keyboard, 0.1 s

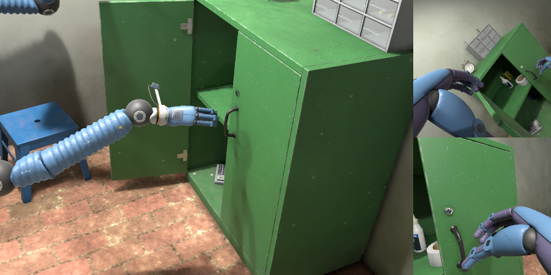R 45 793 1340, 67 47 58, 75 -38 -54, 40, tips 15 14 145, 23 69 142, 6 69 142, -10 70 138. L -411 438 1619, 42 91 -2, -91 42 6, 116, tips 15 27 139, 23 -111 142, 6 -111 142, -11 -112 137. Camera 1395, 3 55 84, 100 -5 0

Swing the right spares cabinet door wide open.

R> d9 f4 w3 i2 j1
